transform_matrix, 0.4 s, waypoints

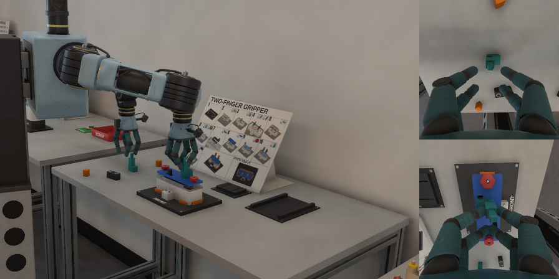R 391 -143 944, -1 -3 -100, -96 -29 2, 10, tips 19 -10 128, 19 16 131, -19 4 127, -19 -5 127. L 313 203 901, 0 0 -100, 28 -96 0, 37, tips 19 27 131, 19 -27 131, -19 -26 131, -19 26 131. Base. Camera -195 -1597 1422, 41 88 -25, 91 -42 4
right matrix: 0.293 -0.956 -0.014 0.391 -0.956 -0.293 -0.026 -0.143 0.021 0.021 -1.000 0.944; gripper: 0.010; thumb: 0.019 -0.010 0.128; index: 0.019 0.016 0.131; middle: -0.019 0.004 0.127; ring: -0.019 -0.005 0.127
left matrix: 0.960 0.279 0.001 0.313 0.279 -0.960 -0.002 0.203 0.000 0.002 -1.000 0.901; gripper: 0.037; thumb: 0.019 0.027 0.131; index: 0.019 -0.027 0.131; middle: -0.019 -0.026 0.131; ring: -0.019 0.026 0.131
base: 0.000 0.000 0.000

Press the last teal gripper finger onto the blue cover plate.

right matrix: 0.295 -0.955 -0.017 0.393 -0.956 -0.295 -0.015 -0.143 0.009 0.021 -1.000 0.937; gripper: 0.000; thumb: 0.019 0.016 0.113; index: 0.019 -0.028 0.100; middle: -0.019 -0.027 0.102; ring: -0.019 0.026 0.102
left matrix: 0.959 0.283 0.003 0.313 0.283 -0.959 -0.009 0.202 0.001 0.009 -1.000 0.866
